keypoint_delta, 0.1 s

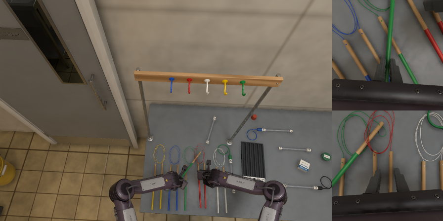R 244 1496 329, 0 89 46, 100 -2 5, 28. L 90 1494 274, 19 95 24, 79 0 -61, 9. Base. Camera 1533, 0 89 45, 100 0 0

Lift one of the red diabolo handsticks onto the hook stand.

R503511477504486525504488518 L500500500493500505507500495 B500500500
